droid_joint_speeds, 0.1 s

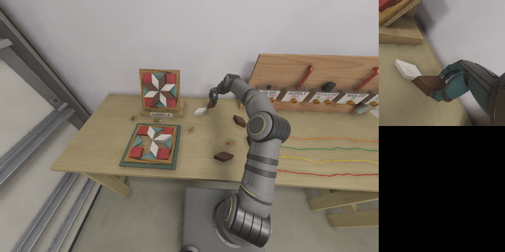R joints 20 46 35 62 -14 43 -19, 662 47 955, 0 0 -100, 92 40 0, 35, tips 13 15 104, 18 63 105, 3 63 105. Torso joints 491. Base. Camera 17 163 1459, 65 3 -76, 5 -100 0

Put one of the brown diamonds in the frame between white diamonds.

[-0.05, -0.45, 0.15, 0.72, 0.12, -0.23, 0.16, 0.75, 0.000, 0.000, 0.000, 0.000, 0.000, 0.000, 0.000, 0.000, 0.000, 0.000, 0.000, 0.000, 0.00]
